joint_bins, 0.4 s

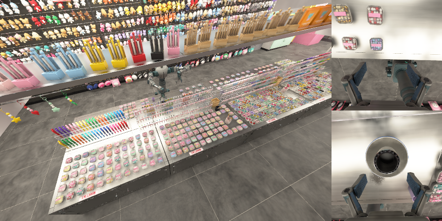R joints 118 23 -110 56 108 -82 31, 696 -200 142, -1 0 -100, -1 -100 0, 96. L joints 130 57 -97 122 106 -93 65, 448 227 230, 0 -1 -100, 0 -100 1, 96. Torso joints 135. Base. Camera 2189 -590 1488, -66 18 -73, 33 94 -6

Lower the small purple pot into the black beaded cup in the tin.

136 143 120 154 130 134 137 239 129 128 128 128 128 128 128 255 127 128 128 128
